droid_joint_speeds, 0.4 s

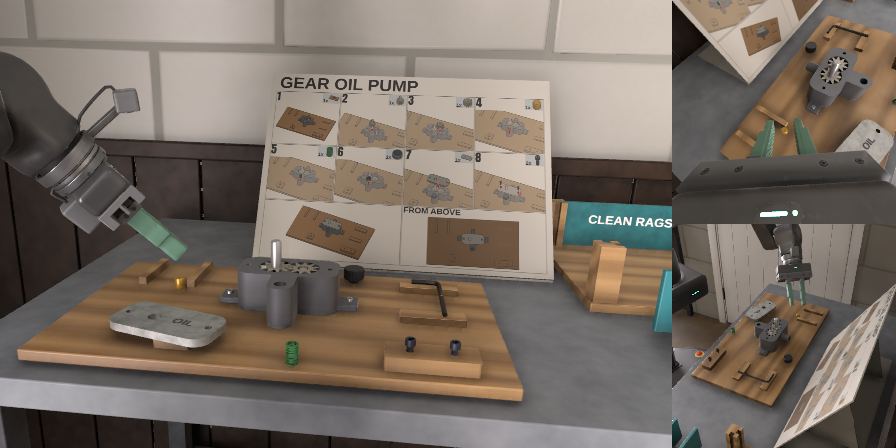R joints -39 49 105 -73 45 -38, 551 174 73, 53 -45 -72, -65 -76 1, 27. Torso joints 471. Camera 33 -207 272, 91 31 -27, 33 -94 3

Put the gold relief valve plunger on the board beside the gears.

[0.04, 0.05, 0.08, -0.29, -0.11, 0.15, 0.75, 0.000]
